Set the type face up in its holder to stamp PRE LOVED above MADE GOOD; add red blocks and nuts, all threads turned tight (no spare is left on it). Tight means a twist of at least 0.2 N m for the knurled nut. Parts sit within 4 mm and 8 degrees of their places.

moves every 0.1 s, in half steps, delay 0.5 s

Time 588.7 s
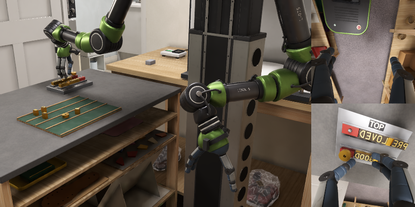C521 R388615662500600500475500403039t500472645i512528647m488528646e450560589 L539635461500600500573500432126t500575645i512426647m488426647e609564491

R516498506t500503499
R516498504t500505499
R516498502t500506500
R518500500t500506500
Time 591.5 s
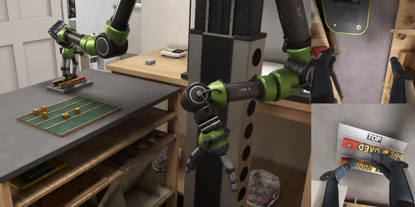C521 R394615657500600500475500403037t500474645i512528647m488528646e455564585 L539635461500600500573500432126t500575645i512426647m488426647e609564491

R488500510
R490500514t500492501
R492500516
R496500516t500491501
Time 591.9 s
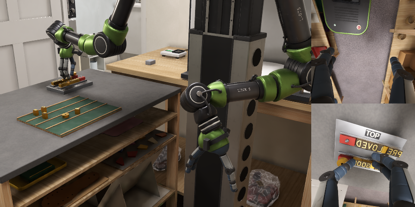C521 R391615657500600500475500403037t500474645i512528647m488528646e453563586 L539635461500600500573500432126t500575645i512426647m488426647e609564491

R500500514t500491502
Rt500490502
hold
hold
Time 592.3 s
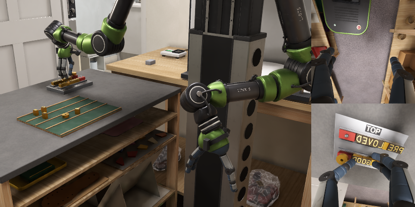C521 R389615659500600500475500403038t500473645i512528647m488528646e451561587 L539635461500600500573500432126t500575645i512426647m488426647e609564491

Rt500490501
hold
hold
Rt500490501
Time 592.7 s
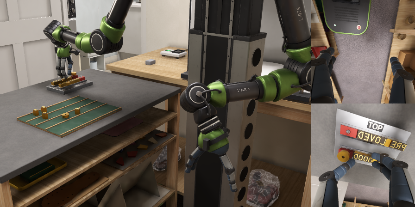C521 R388615660500600500475500403039t500472645i512528647m488528646e450560588 L539635461500600500573500432126t500575645i512426647m488426647e609564491

hold
Rt500489501
hold
R510500508
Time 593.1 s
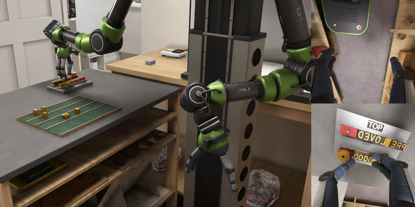C521 R388615660500600500476500403039t500472645i512528647m488528646e450560588 L539635461500600500573500432126t500575645i512426647m488426647e609564491

R510500514
R510500518
R511500520
R514500518
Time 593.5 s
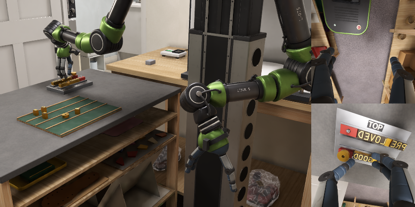C521 R388615660500600500476500403040t500471645i512528647m488528646e450561588 L539635461500600500573500432126t500575645i512426647m488426647e609564491

R514500516t500495501
R514498514t500499500
R514498510t500502500
R514498508t500505500
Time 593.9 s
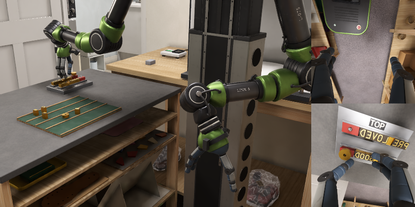C521 R388615663500600500476500403046t500465646i512528647m488528646e450560589 L539635461500600500573500432126t500575645i512426647m488426647e609564491

R514498506t500506500
R516500504t500507499
R518500502t500507499
R520500499t500508499
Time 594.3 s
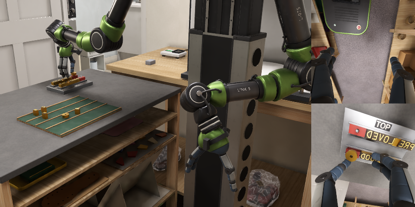C521 R390615665500600500475500403049t500462646i512528647m488528646e450559590 L539635462500600500573500432126t500575645i512426647m488426647e609564491

R520498495t500508499
R520498491t500509498
R518500490t500509498
R516500488t500510498
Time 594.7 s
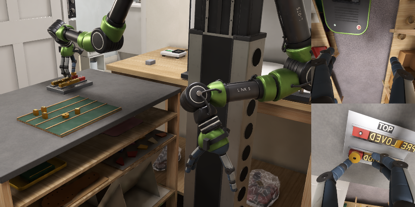C521 R392615666500600500475500403045t500466646i512528647m488528646e451560590 L539635462500600500573500432126t500575645i512426647m488426647e609564491

R514500486t500510498
R512498484t500511498
R510500482
R505500480t500512498
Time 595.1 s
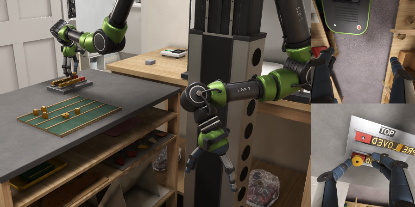C521 R394615666500600500475500403044t500467646i512528647m488528646e453561589 L539635462500600500573500432126t500575645i512426647m488426647e609564491

R501498480
R497498480t500511497
R493498480
R490498482t500508498
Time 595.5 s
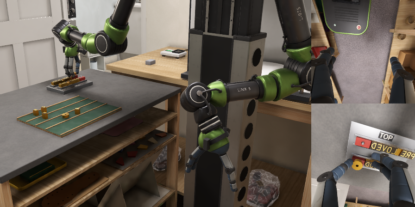C521 R397616664500600500475500403042t500469646i512528647m488528646e455562588 L539635462500600500573500432126t500575645i512426647m488426647e609564491

R490498484t500503499
R490498486t500500501
R490498488t500498501
R488498488t500496501
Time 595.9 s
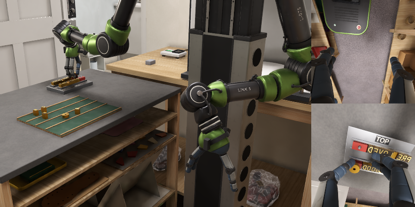C521 R397616661500600500474500403034t500477644i512528647m488528646e456564586 L539635461500600500573500432126t500575645i512426647m488426647e609564491

R488500490t500495501
R486500492t500495501
R484500494t500495501
R484500496t500495501
